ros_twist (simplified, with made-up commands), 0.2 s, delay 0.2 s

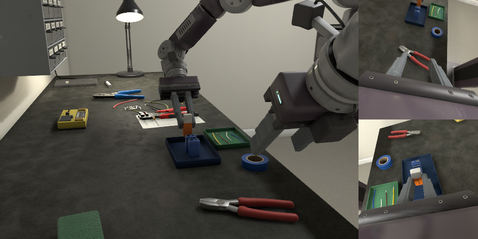R 480 -223 69, 0 79 -61, 100 0 0, 21. L 439 186 168, 0 -70 -71, -100 0 0, 54. Camera 666 584 344, -19 -93 -31, -98 20 -1

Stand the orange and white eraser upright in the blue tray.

right_twist: {linear: {x: 0.001, y: 0.020, z: -0.067}, angular: {x: 0.00, y: 0.01, z: -0.04}}
right_gripper: {position: 0.000}
left_twist: {linear: {x: 0.000, y: 0.000, z: 0.000}, angular: {x: 0.00, y: 0.00, z: 0.00}}
left_gripper: {position: 0.054}
